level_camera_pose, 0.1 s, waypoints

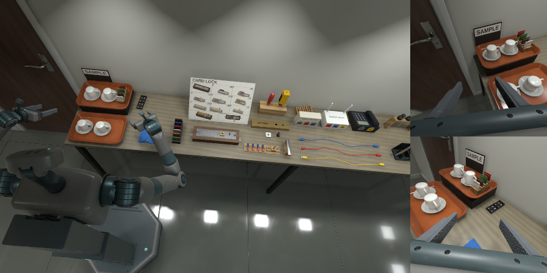R -336 1276 842, -48 58 65, 81 0 59, 113. L -859 1205 833, 20 66 73, 97 0 -26, 88. Base. Camera 1427, 5 87 49, 100 -6 0
R416819461452558565581500559113 L285801458520566573597500474088 B500500500

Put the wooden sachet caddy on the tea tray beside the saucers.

R430817462458559569586501551113 B500501500
